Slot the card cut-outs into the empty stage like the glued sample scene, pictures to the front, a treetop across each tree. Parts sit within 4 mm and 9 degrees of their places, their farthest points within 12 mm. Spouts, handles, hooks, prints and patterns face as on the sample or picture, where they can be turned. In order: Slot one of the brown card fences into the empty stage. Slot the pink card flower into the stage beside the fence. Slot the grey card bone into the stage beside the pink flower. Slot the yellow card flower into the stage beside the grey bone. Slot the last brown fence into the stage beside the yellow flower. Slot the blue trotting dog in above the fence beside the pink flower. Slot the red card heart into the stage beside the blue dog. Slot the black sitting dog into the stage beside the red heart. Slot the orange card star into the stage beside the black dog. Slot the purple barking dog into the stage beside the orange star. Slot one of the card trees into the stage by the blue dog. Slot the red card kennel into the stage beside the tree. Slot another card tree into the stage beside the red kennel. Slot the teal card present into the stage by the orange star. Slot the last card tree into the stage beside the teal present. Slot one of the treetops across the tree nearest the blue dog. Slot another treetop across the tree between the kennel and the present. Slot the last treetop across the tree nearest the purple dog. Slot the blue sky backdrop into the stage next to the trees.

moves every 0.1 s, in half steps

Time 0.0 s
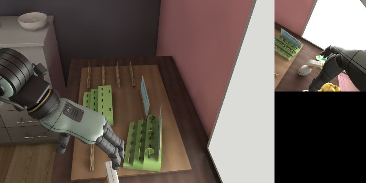C540 R467624343500600500600500492115t519487648i527625649m505626650r484626645e373619365

hold
Rm500498500
Ri497500500m500477498r500488501
Ri495500500m501448482r500451492
Ri493500499m502435455r502429465
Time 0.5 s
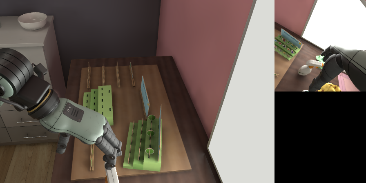C540 R467624343500600500600500492100t519487648i524625649m506588641r483594644e373619365

Rm502451449r503438437
Rm502478463r503470443
hold
Rm501498492r500500491
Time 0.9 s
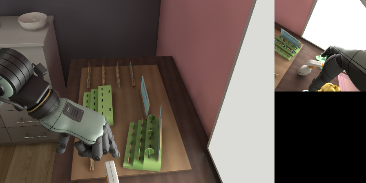C540 R467624343500600500600500492080t520487647i520621650m508553595r486548581e373619365

Ri499500500m500500494r500500498
R499500507t500503501i500497500
R501500518t500507501i500494500
R502502542500500497500t500510501i500491500
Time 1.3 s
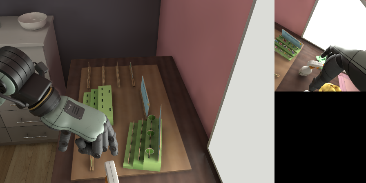C540 R468624345501600500600499492073t520492649i520615650m508553590r486548580e373619366

R501504570t500511501i500491500
R500504587501500496500t500511500i500490500
R500502590t500511500i500489500
R500504590501500496500t500510500i500489500
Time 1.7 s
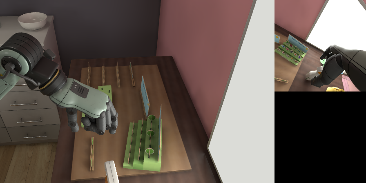C540 R468625364503600500600497492053t520506649i520603650m508553590r486548580e370622373

R502504588t500510500i500489500
R502506588502500497500t500510500i500489500
R503504587501500496500t500509500i500489500
R502504588501500496500t500509500i500489500
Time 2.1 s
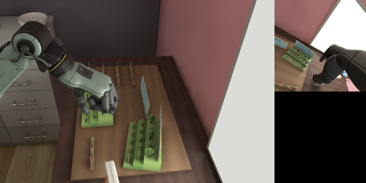C540 R469626384507600500599493492035t520517649i520589650m508553590r486548580e367623381

R502504588501500496500t500510500i501489500
R500504587501500496500t500510500i501488500
R500504587502500497500t500510500i501488500
R502504588502500497500t500511500i500494500
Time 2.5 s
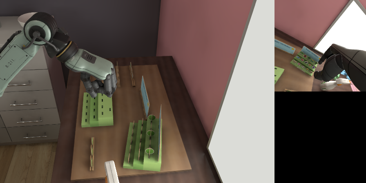C540 R469627403509600501599491491016t520528649i521575650m508553590r486548580e365624388

R502504588501500496500t500511500i500495500
R502504588501500496500t500505500
R502504588501500496500t501508497i502489497m500500498r500500498
R501502570501500496500t500502500i500499500m500499500r500500499
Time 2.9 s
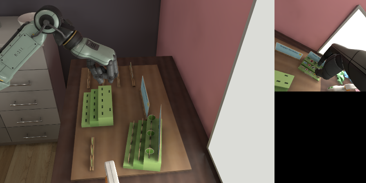C540 R470628423512599501599488491003t520538648i522568649m508553589r486548579e366623395

R501502544t500504500m500499500
R501500521t500506499i501495499m500500499r500500499
Rt499500500i500502500m500501500r500500501
Rt500502500i500500499
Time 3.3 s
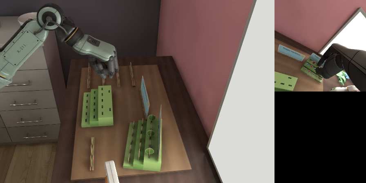C540 R470628427513599501599487491000t520542648i522568649m508553589r486548579e366622397

Rt499498501i499506501m500500501
hold
hold
R501500498 B500500501
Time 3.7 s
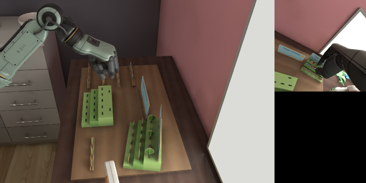C540 R470628427513599501599487491002t519541649i521572650m508553590r486548580e366622397

R502500497 B500500502
R502500497 B499500504
R501500496 B499500505
R502500494500502500500 B499500506
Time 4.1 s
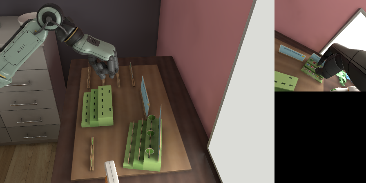C540 R470628428513599501599487492002t519541649i521572650m508553590r486548580e366622397

R505500491 B499500506
R507500488500502500500 B498500507
R507500485500504500500 B498500509
R508498483 B498500510
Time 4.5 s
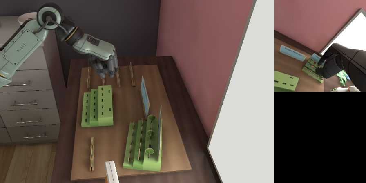C540 R470628429513599502599487492002t519541649i521572650m508553590r486548580e365622398

R508498483500502500500 B498500511
R511500480500504500500 B498500511
R511500476 B498500512
R513500474500504500500 B498500513
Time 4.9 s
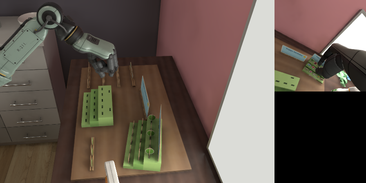C540 R469628430513599502599487493002t519541649i521572650m508553590r486548580e365622399

R513500474500506500500 B498500514
R514500473500506500500 B497500515
R514500470500506500500 B497500516
R514500470500506500500 B497500517
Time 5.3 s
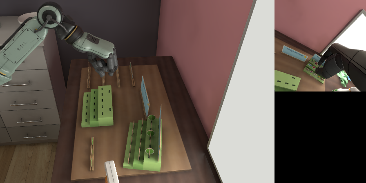C540 R469628432513599502599487494002t519541649i521572650m508553590r486548580e365622400

R516500467500506497500 B497500518
R517500465498506499500 B496500518
R517500462500506500500 B496500519
R518498461500506500500 B496500520
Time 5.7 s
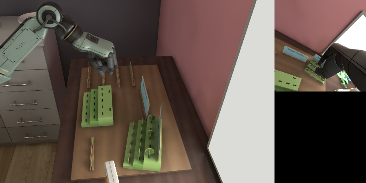C540 R468628433513599502599487495002t519541649i521572650m508553590r486548580e363621401

R519498459500508500500 B496500520
R521500458500508500500 B496500520
R522500456500508500500 B496500521
R522500456498508499500 B496500522
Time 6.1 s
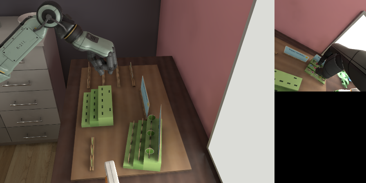C540 R468628434513599503599487495002t519541649i521572650m508553590r486548580e363621402

R522500456498508499500 B496500523
R520500455500508500500 B496500523
R523500452500508500500 B496500523
R524500450500510500500 B496500523
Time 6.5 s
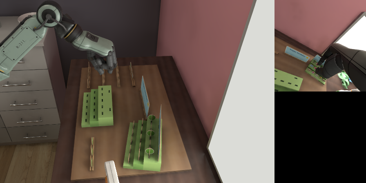C540 R468628435513599503599487496002t519541649i521572650m508553590r486548580e362620403

R524500450500510500500 B496500524
R524500450498510499500 B495500524
R524498450498508499500 B495500525
R524498450500508500500 B495500525
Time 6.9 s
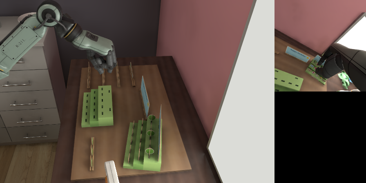C540 R468628436513599502599487497002t519541649i521572650m508553590r486548580e361619405

R525500449500510500500 B496500525
R527502447500510500500 B496500524
R527500447500510500500 B495500524
R527498447498510499500 B495500525
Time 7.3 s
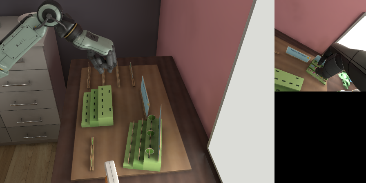C540 R468628437513599503599487497002t519541649i521572650m508553590r486548580e361619406

R524498447498510499500 B495500525
R524500450500510500500 B495500524
R525500449500510500500 B495500524
R527500447498510499500 B496500525
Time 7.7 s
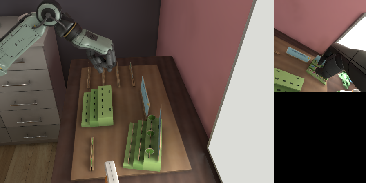C540 R467628437513599503599487497002t519541649i521572650m508553590r486548580e360618406

R525500449498508499500 B496500524
R525500449500508500500 B496500523
R525500449500510500500 B496500523
R524498450500510500500 B495500523
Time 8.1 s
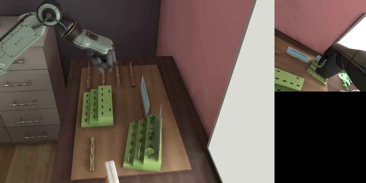C540 R467628438513599503599487497002t519541649i521572650m508553590r486548580e359617407

R524498450500510500500 B495500523
R524500450498508499500 B496500522
R523500452498508499500 B496500521
R523500452500510500500 B496500521
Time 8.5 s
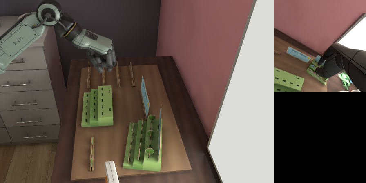C540 R467628437513599502599487497002t519541649i521572650m508553590r486548580e358616407

R523500455500510500500 B496500521
R522500456500508500500 B497500520
R521500458500508500500 B497500519
R521500458498508499500 B496500518
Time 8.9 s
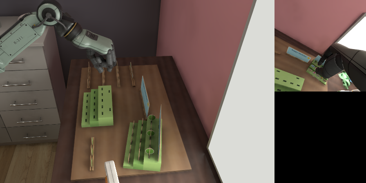C540 R467628438513599503599487497002t519541649i521572650m508553590r486548580e358615408

R521500458498506499500 B496500517
R518500458500506500500 B497500517
R517500462500508500500 B497500516
R517500465500508500500 B497500515
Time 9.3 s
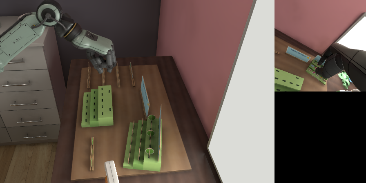C540 R467628437513599502599487496002t519541649i521572650m508553590r486548580e357614408

R516500467500506500500 B497500514
R516498467500506500500 B498500513
R514498470498506499500 B498500513
R514500470498504499500 B498500512
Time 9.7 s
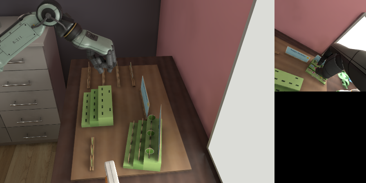C540 R467628436513599502599487496002t519541649i521572650m508553590r486548580e357613408

R513502474500504500500 B498500510
R513500474500506500500 B498500509
R511498476 B498500509
R509500479500504500500 B499500508
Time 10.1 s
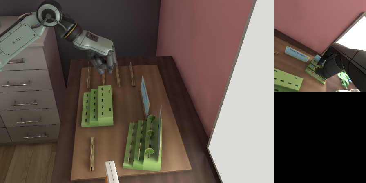C540 R468628435513599502599487496002t519541649i521572650m508553590r486548580e357613407

R508500481 B499500506
R508500483500502500500 B499500505
R507500485500504500500 B499500505
R504500488 B499500504
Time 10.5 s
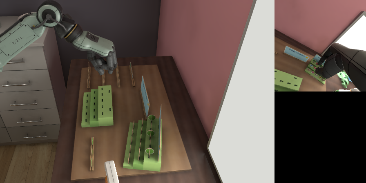C540 R468628434513599502599487495002t519541649i521572650m508553590r486548580e357613407

R503500490
R503500490 B500500501
R511500463501506498500
R513500452500510500500
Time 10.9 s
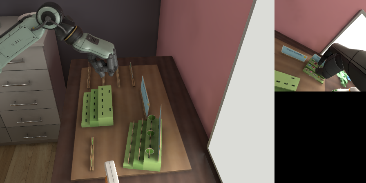C540 R470628429513599502599487492002t519541649i521572650m508553590r486548580e357613405

R505500465 B502500500
R497498485 B504500501
R493500492 B505500502
R493502492 B506500503
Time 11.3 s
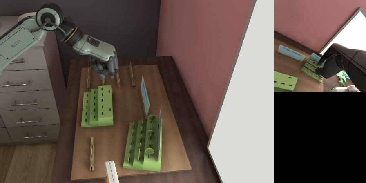C540 R470628427513599502599487491002t519541649i521572650m508553590r486548580e358613405

R492500488 B507500503
R491500483500502500500 B508500503
R490500477 B509500504
R490500477 B510500504
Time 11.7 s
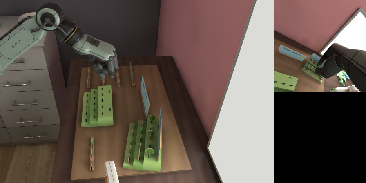C540 R470628428513599502599487492002t519541649i521572650m508553590r486548580e358615406

R487500477 B511500504
R487500474500502500500 B512500505
R487500472 B512500506
R486500469500502500500 B513500506
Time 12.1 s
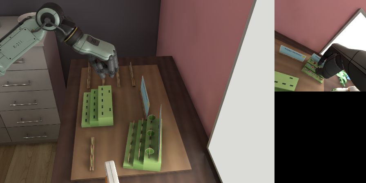C540 R470628428513599502599487492002t519541649i521572650m508553590r486548580e358616409

R485500465 B514500505
R483500464500502500500 B515500506
R483502464500504500500 B515500506
R483500464 B516500507
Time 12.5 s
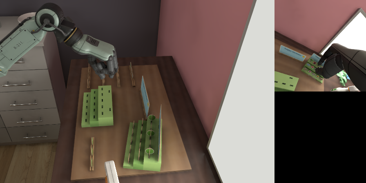C540 R470628428514599502599487492002t519541649i521572650m508553590r486548580e358619411

R484498462499502502500 B516500507
R483500461499502502500 B516500507
R483502461500504500500 B516500507
R482500458 B517500507
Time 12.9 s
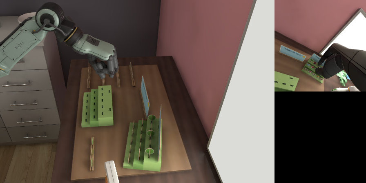C540 R470628429514599502599487492002t519541649i521572650m508553590r486548580e359621415

R482500458500502500500 B517500507
R484500459499502502500 B517500507
R484500459499504502500 B516500507
R484500459 B516500507
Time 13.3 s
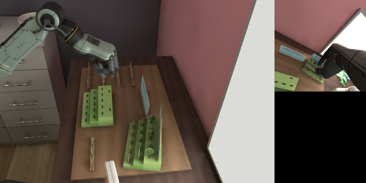C540 R470628428513599502599487492002t519541649i521572650m508553590r486548580e361622418

R483500461500502500500 B516500507
R483500461500502500500 B516500506
R484500462500504500500 B515500506
R486500463 B514500506
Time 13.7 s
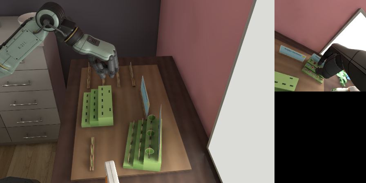C540 R470628428513599502599487492002t519541649i521572650m508553590r486548580e361624422

R486500463500502500500 B514500506
R486498466 B513500506
R486500469499502502500 B513500505
R488500470500504500500 B512500505
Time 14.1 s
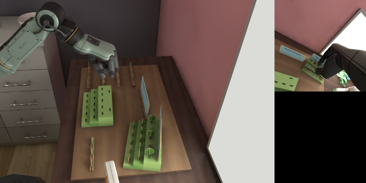C540 R470628428513599502599487492002t519541649i521572650m508553590r486548580e362625425

R490500471 B511500504
R490500474 B509500504
R490500474499502502500 B508500504
R491500480 B508500503
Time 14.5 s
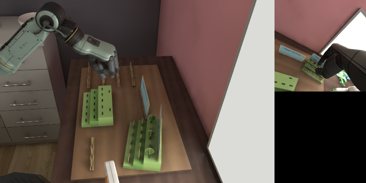C540 R470628428513599502599487492002t519541649i521572650m508553590r486548580e362625427

R492500484500502500500 B507500503
R496500486 B505500502
R497500488 B504500502
R496500489 B503500501
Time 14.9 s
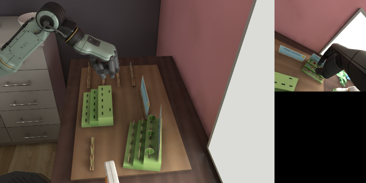C540 R471628428513599502599487492002t519541649i521572650m508553590r486548580e363626429

R496500492500502500500
R499500494
R499500494
hold
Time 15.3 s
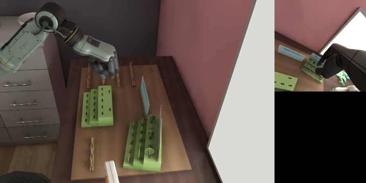C540 R470628427513599502599487491002t519541649i521572650m508553590r486548580e363626429

R500500500
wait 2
R500504500
R500514500e500514500
R498528499e500530500
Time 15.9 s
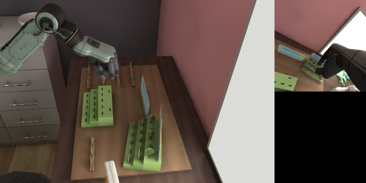C540 R470630427513599502599487491002t519541649i521572650m508553590r486548580e363627429

R500540500e500540500
R500548500e494542501
R500548500e494542501
R500542500e497540500
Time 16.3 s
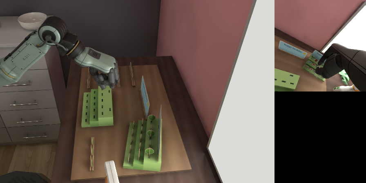C540 R470640426513599502599487491002t519541649i521572650m508553590r486548580e362636429

R500538500e500540500
R500536500e502540501
R500538500e500540500
R500540500e500540500
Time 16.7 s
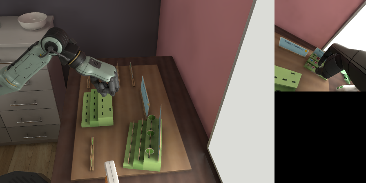C540 R470649426513599502599487491002t519541649i521572650m508553590r486548580e362645429

R500540500e500540500
R500538500e502540501
R500532500e504540501
R500522500e508534499
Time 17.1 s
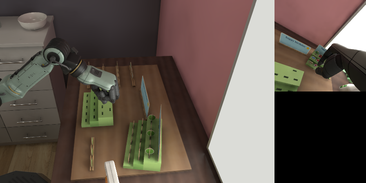C540 R470657426513599502599487491002t519541649i521572650m508553590r486548580e362654429

hold
hold
hold
hold
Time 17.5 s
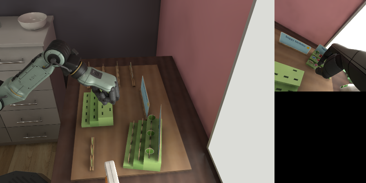C540 R470658426513599502599487491002t519541649i521572650m508553590r486548580e363656429

hold
R500504516
R501508534
R502510555
